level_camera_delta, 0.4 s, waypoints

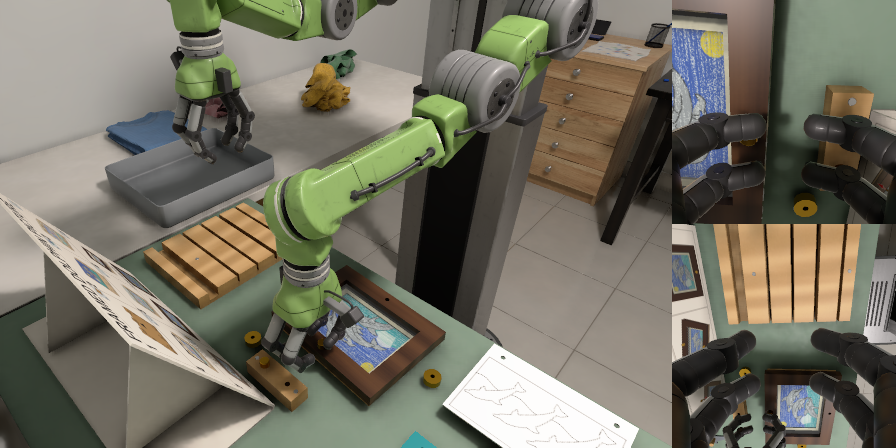R -191 348 711, 0 100 0, 69 0 73, 38, tips 18 -27 146, 18 27 146, -18 27 146, -18 -27 147. L -35 560 470, 1 100 0, -68 1 -73, 23, tips 19 19 130, 18 -19 130, -18 -20 130, -18 20 130. Base. Camera 610, 0 58 82, 100 0 0

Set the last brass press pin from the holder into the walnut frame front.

R499501499500500500500t500500500i500500500m500500500r500500500 L444508479500500500499t500499500i500500500m500501500r500499500 B500500500
